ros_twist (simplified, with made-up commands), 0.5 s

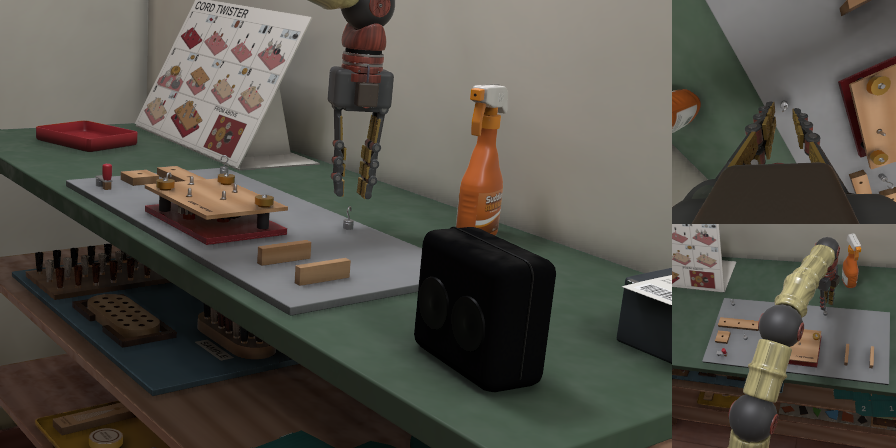R 795 -7 86, -2 -1 -100, -98 22 1, 28. Base. Camera 68 -1362 435, 44 86 -26, 89 -44 7

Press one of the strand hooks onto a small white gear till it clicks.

twist: {linear: {x: -0.001, y: -0.001, z: -0.008}, angular: {x: 0.00, y: 0.00, z: 0.00}}
gripper: {position: 0.028}
cmd_vel: {linear: {x: 0.000, y: 0.000}, angular: {z: 0.000}}
